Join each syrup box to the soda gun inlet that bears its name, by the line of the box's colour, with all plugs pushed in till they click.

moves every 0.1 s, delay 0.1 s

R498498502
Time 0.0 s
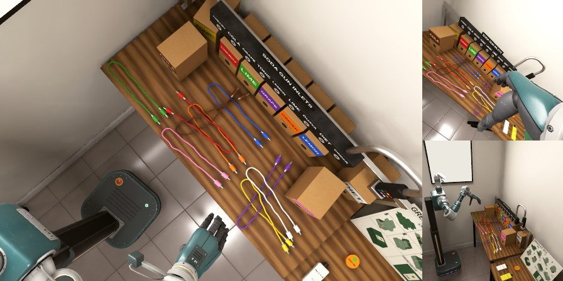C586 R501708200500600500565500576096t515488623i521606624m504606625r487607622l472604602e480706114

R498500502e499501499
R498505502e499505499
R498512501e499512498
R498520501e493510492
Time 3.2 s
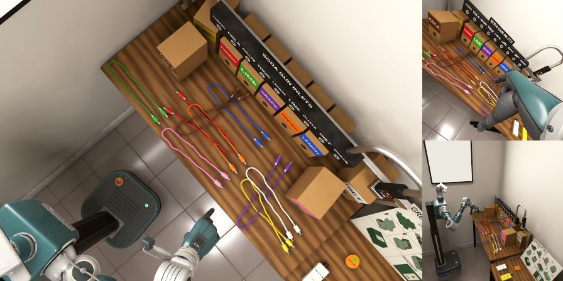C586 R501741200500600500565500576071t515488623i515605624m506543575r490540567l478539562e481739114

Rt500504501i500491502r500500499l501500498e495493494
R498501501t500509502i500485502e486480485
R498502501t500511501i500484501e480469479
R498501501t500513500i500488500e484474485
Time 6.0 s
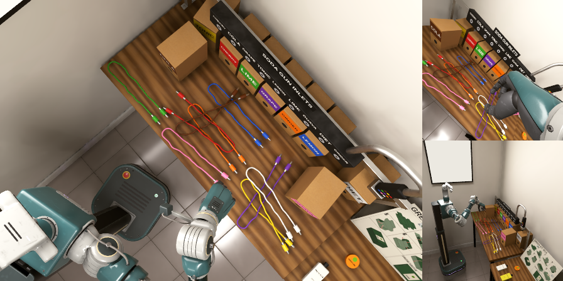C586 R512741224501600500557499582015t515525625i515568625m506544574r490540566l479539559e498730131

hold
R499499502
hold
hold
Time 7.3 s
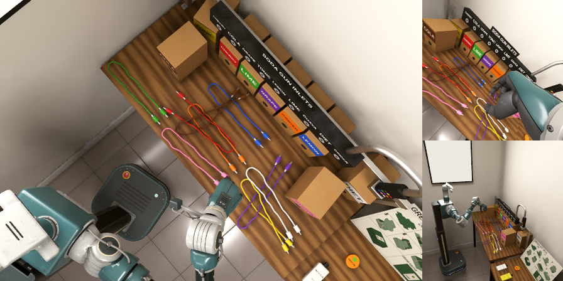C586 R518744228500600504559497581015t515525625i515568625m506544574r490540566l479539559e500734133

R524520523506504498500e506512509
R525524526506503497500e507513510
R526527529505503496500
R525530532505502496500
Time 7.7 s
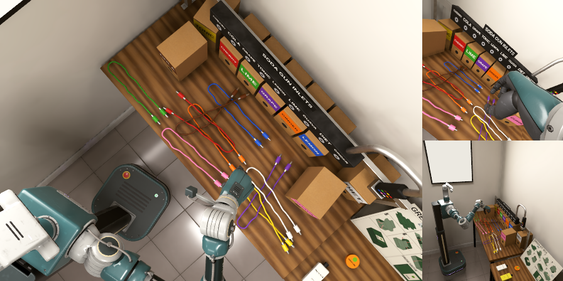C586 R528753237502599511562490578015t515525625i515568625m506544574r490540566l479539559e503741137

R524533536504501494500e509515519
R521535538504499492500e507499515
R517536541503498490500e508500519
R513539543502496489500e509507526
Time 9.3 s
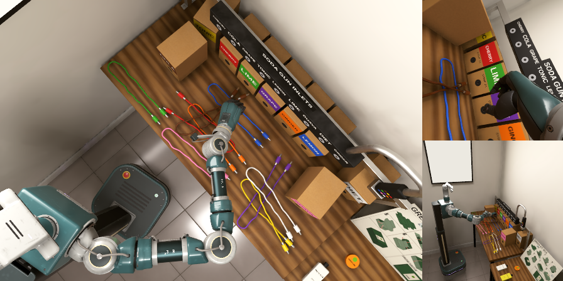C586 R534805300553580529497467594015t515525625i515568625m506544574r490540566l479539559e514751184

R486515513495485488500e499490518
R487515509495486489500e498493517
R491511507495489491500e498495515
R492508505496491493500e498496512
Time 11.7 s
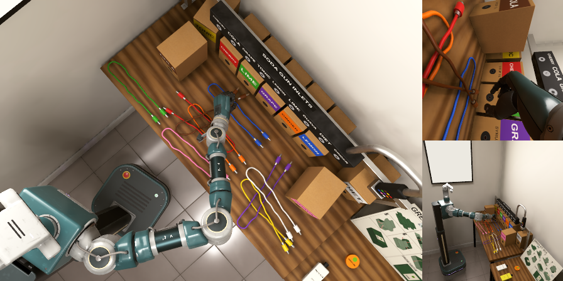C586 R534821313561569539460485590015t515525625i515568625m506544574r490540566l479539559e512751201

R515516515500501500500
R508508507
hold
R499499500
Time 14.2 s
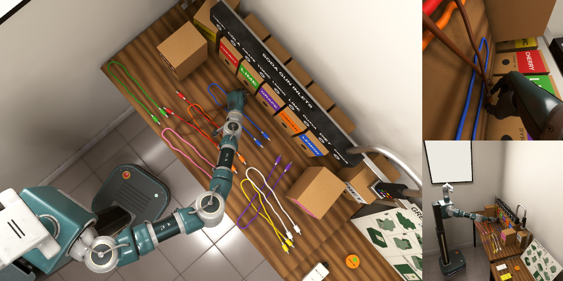C586 R544835318557572539458485589011t513528624i515565625m506544574r490540566l479539559e507762209

Rt502504500i500496500
Rt502504500i500496500
Rt502504500i500496500
Rt503505499i501495499r500500499
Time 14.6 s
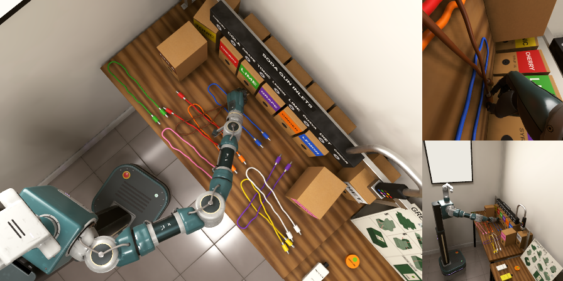C586 R544835318557572539458485589006t513531624i515562625m506544574r490540566l479539559e507762209

Rt504519493i503483493m500500498r500500497l500501498
Rt506531487i506471486m500500497l501500497
Rt506534484i507468483m500500497r500500497l501500497
Rt506534484m500500497r500500497l501501498
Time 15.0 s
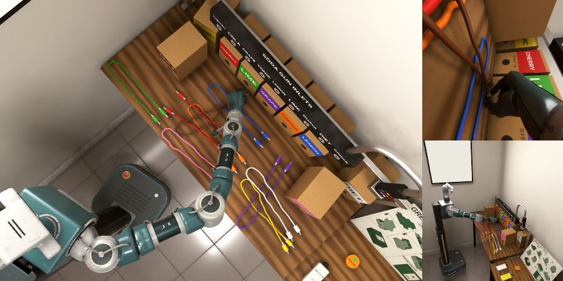C586 R544835318557572539458485589003t513533624i516560625m506544572r490540564l479539557e507762209

R495494498i507468483m500500497r500500497l500500498
R491483495500502500500m500500497r500500497l500500498
R485469489500505500500t505527489i505474488m500500497r500500497l500500498
R479458482499510499500t504520493i503480492m500500497l500501498
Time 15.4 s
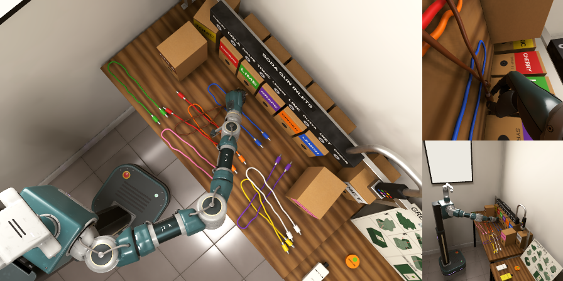C586 R542831317557572539459484590003t513534624i516560625m506544568r490540560l479539554e508759208

R475454477498515499500t504524491i504477490m500500497r500501497l500501498
R475454474498518499500t505527489i505473488m500500497l500501498
R475455473497519499500t506531486i506470485m500500497
R475455473497519499500t507533484i504467482m500501498r499501499l500501499
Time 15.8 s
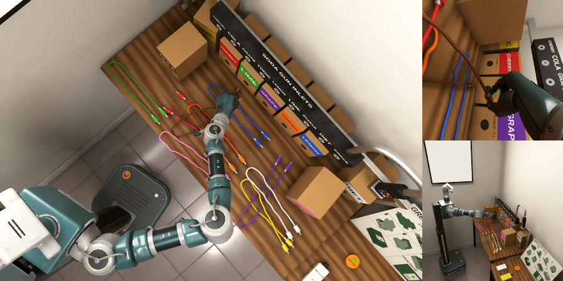C586 R533813308565572525478486597003t513534624i518560625m506544565r491541557l479541552e512741201

R475456471497519499500
R476459467497520499500r499501499
R478466461497520499500r500502499
R481475455497520499500
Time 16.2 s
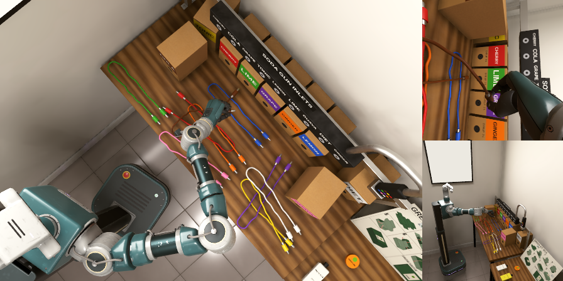C586 R524796295570572505504489599003t512534624i516560625m507545563r490542556l478541551e512730196

R485485449497520500500e501490484
R488492447497519500500
R490497445497518500500
R491500445497518500500
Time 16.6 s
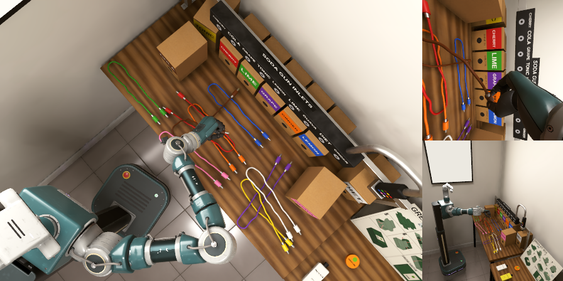C586 R518790274568571485530492595003t513534624i516560625m507545563r490543556l478542551e513726189

R492501444497517500500e501502479
R493502445497517500500
R497508446497517500500
R503516448498517500500
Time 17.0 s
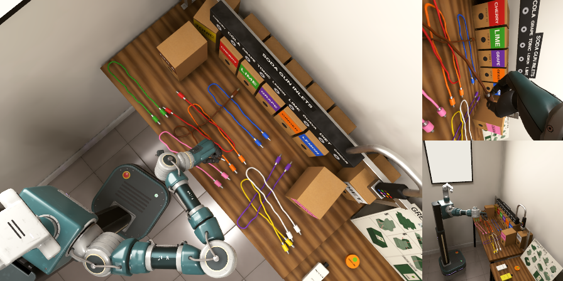C586 R515791251562571467551495586003t513534624i516560625m507545563r490543556l478542551e513727180

R511526453498515500500
R517533459498512500500t508530486i506470485e500523470
R521538465498510501500t506523491i504478490m500500499r500500499l500501499e498529471
R523541467499509501500t505515495i502485494e497527471
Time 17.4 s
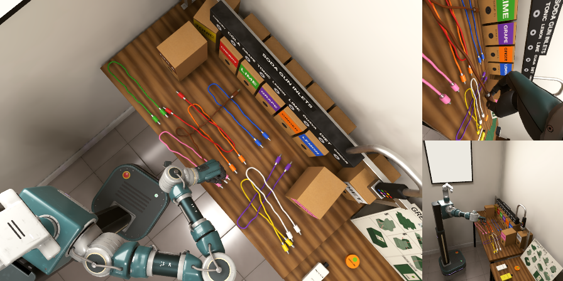C586 R520802232555570454566498575003t514534624i516560625m507545563r490543556l478542551e514734169

R524541468499509500500t503515495e497520476
R523541468499509500500t502517494i503483493
R521542471499508500500t502520493i504479492l500500501e496517484
R519542475500507500500t502524491i504476490r500500501e496519489
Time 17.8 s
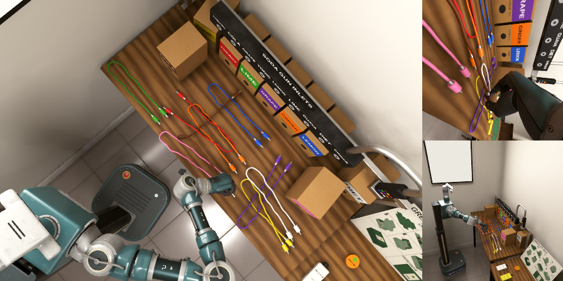C586 R530819218548570446575500566004t516533624i516560625m507545562r490543555l478542550e512743160

R514538481500505500500t503527488i505473487e498516496
R507530489t503531486i503470485e499512502
R501519497t506533484i503467482e500509504
R499508500500500500500t506527489i504474488r500500499e500504502
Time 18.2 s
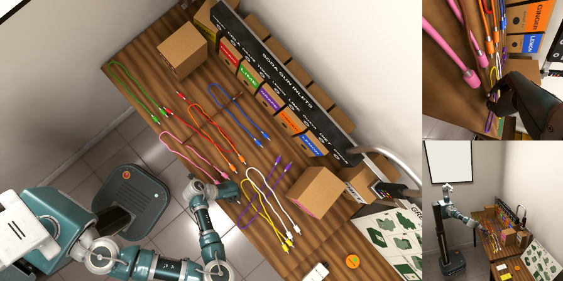C586 R535833211544569443579500561003t513534624i517560625m507545562r490543556l478542551e512750159

Rt506519494i503482493r499501499l501500499e500501500
R499502500
Rt508522491i504478491
Rt508526489i504475489
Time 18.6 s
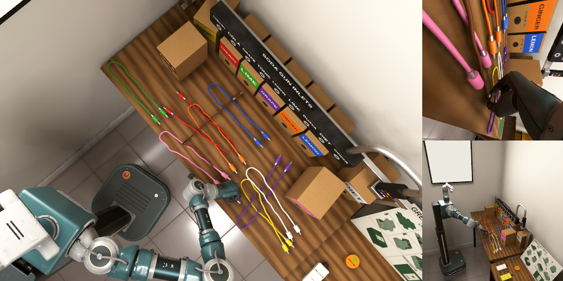C586 R535834212544569443579500561004t511533624i517560625m507545562r489544555l478542550e512751159

Rt509529487i505472486r500499500l500499501
R498502499t509532485i506470484
Rt510534484i507468483
Rm500500501
hold
Rt508526490i505475489
Rt503509497i502491497m500500499
Rt500499500i500501500
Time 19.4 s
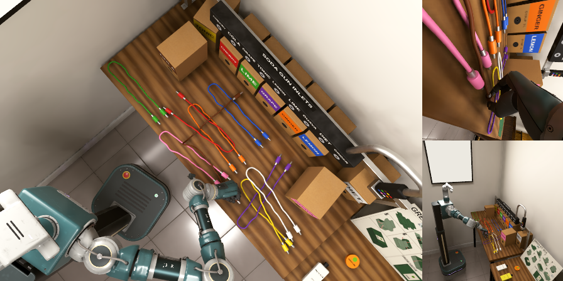C586 R535834212544569443579500561003t511534624i516560625m507545563r490543556l478542551e512751159

Rt500499500i500501500
Rt501498500i500502500
Rt501499500i500502500
Rt501495500i500506500m500500502r500499501l500499501
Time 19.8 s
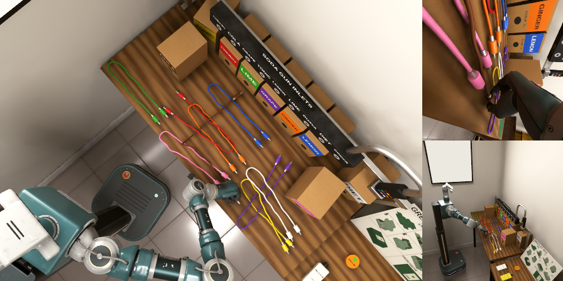C586 R535834211544569443579500561008t511530624i516561625m507545562r490543556l478542551e512751159

Rt502493500i499510501m500499507r500499502
Rt503494500i499512501m500499505r500500505l501498505
Rt503497500i500512501m500499508r500499504l501499503
R499499501i500510501r500499506l501499506
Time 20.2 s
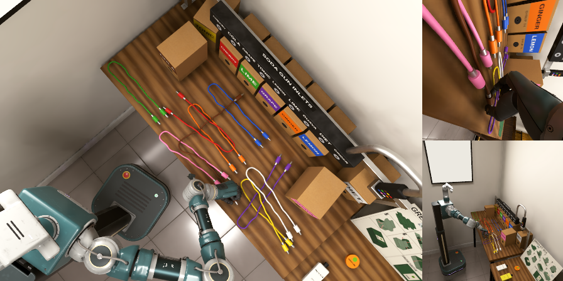C586 R535835211544569443579500561017t514524624i515568625m507544567r490542559l478540554e512751159

R498491501t502501501m500500505
R496480503t501502500i500502500m499500503r500499505l501500504
R491470509t502514497i502485497m500500501r500500501l501500500
R486467514t503526491i504472492m500500497r500500498l501501498
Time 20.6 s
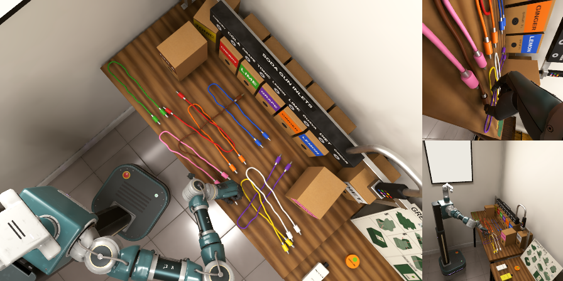C586 R534830212544569443579500561019t515525624i515575625m506543573r490540565l479539559e511750158

R486472516t500497501i500499501m500500501r500500501l500500501
R489481512i498508503e502495509
R494490507l500500502e502495505
hold
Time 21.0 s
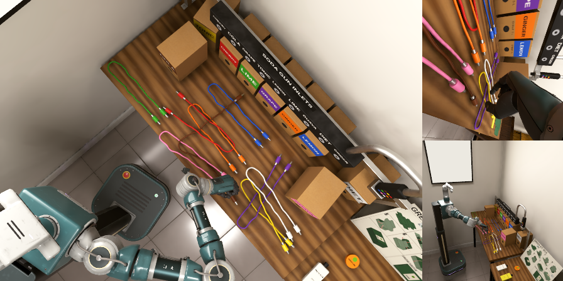C586 R530820218544569443579500561012t516528624i516568625m506543574r490540566l478539560e512748160

hold
hold
hold
R498488502500496500500t500501500i500499500
R497477506500492500500
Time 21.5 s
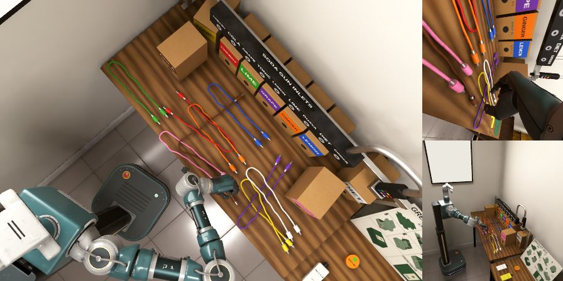C586 R530820218544569443579500561016t515524625i515569625m506543574r490540566l479539560e512747160

R497475516500487500500
R496483526500482500500
R497493535500480500500
R497499538500479500500
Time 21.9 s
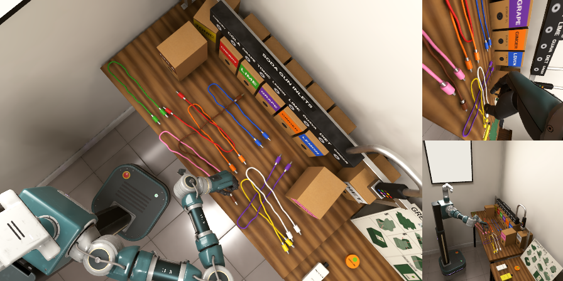C586 R529811226555570453565500576015t515525625i515568625m506543574r490540566l479539560e512745158

R497502539500479500500
R497502539501479500500e503496510
R496503539501479500500
R497502540501479500500
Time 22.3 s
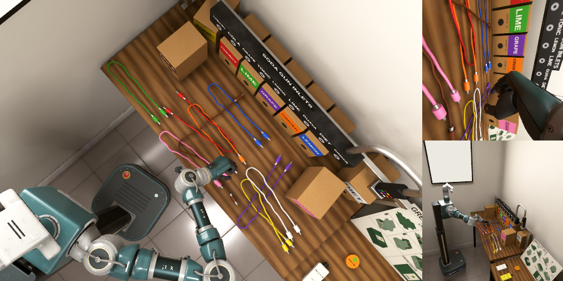C586 R529812243566570471540500592015t515525625i515568625m506543574r490540566l479539560e513744164

R497503539501479500500
R498502539501480500500
R497503539500479500500
R498502539500479500500
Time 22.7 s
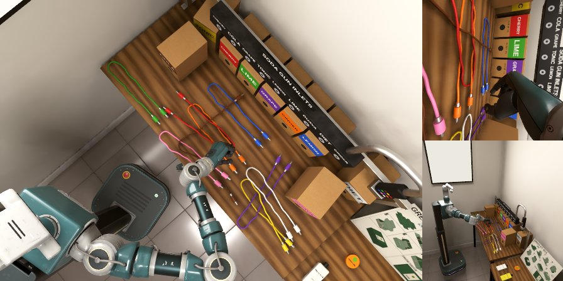C586 R529814260571570491513500599015t515525625i515568625m506543574r490540566l479539560e514744169

R498502539501479500500e502496514
R498502539501480500500
R498502539501479500500
R498503539500479500500
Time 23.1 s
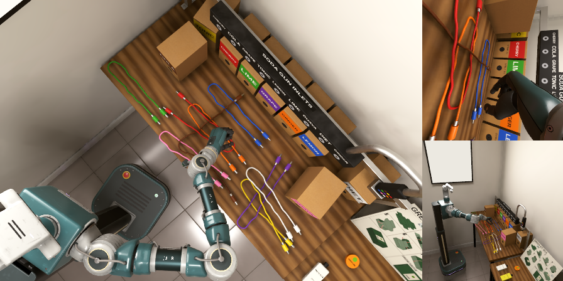C586 R529815277571570511484500599015t515525625i515568625m506543574r490540566l479539560e515743176

R499502539500479500500
R499502540501479500500
R500502540501479500500
R501505540500480500500
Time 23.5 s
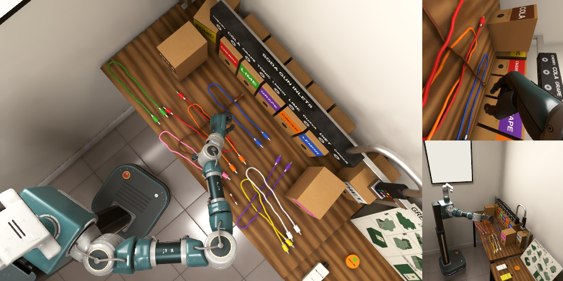C586 R529816291566570529459500591015t515525625i515568625m506543574r490540566l479539560e515742184

R505511541500482500500
R510518540501485500500
R511521529501491500500
R510517516500496500500
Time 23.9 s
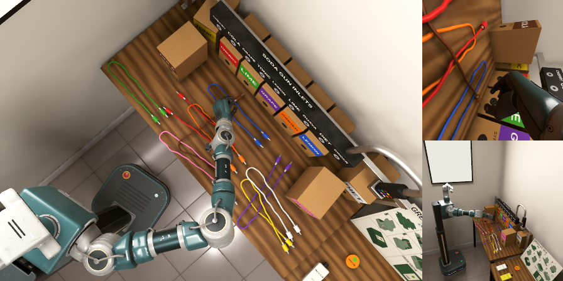C586 R531823310555570546436500577015t515525625i515568625m506543574r490540566l479539560e511742205

R505509505
R502503501
R499500500
hold
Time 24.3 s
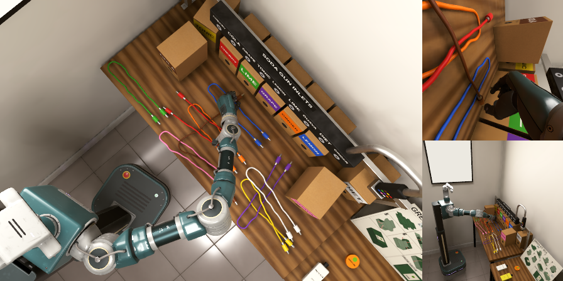C586 R534826313554570546435500576015t515525625i515568625m506543574r490540566l479539560e510744207

hold
hold
hold
R500502500500496500500
R502504501500492501500
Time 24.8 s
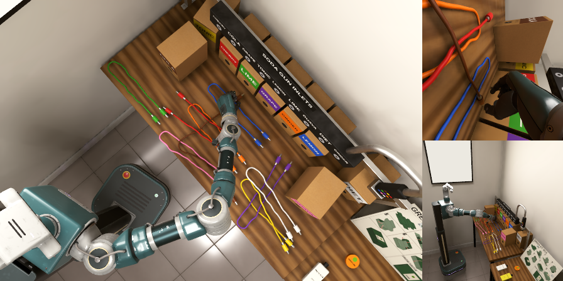C586 R534826313555570546435500576015t515525625i515568625m506543574r490540566l479539560e510744207

R503506502499488501500
R503506503499487501500e494509515
R503506503499487501500e494515514
R503506503499487501500e493520513
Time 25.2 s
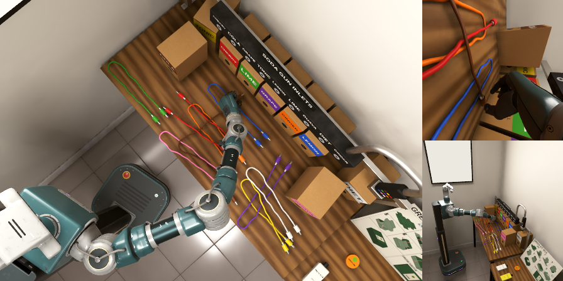C586 R535829314545571554423500564015t515525625i515568625m506543574r490540566l479539560e508747213

R503507503498486501500e490524516
R503508502498487501500e488526518
R502512501499491501500e487527515
R500514500499495500500
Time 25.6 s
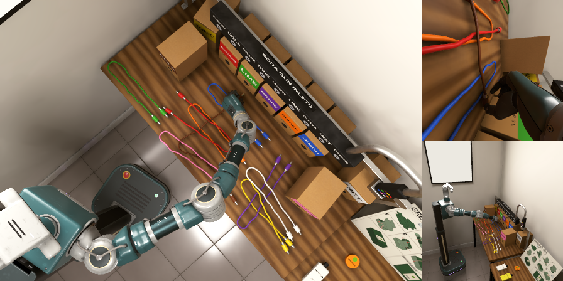C586 R537832315535573559414500551015t515525625i515568625m506543574r490540566l479539560e505753217

R499511499
R498504500500499500500
Ri500501500
R498504500
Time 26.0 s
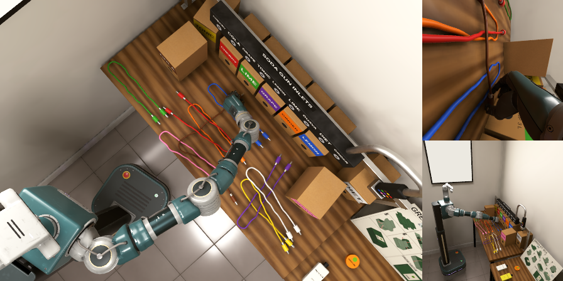C586 R537835316531573560412500547015t514526625i515568625m506543574r490540566l479539560e503759220

hold
Rt503499500
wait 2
R497493497t504499500i501501501
R495483493
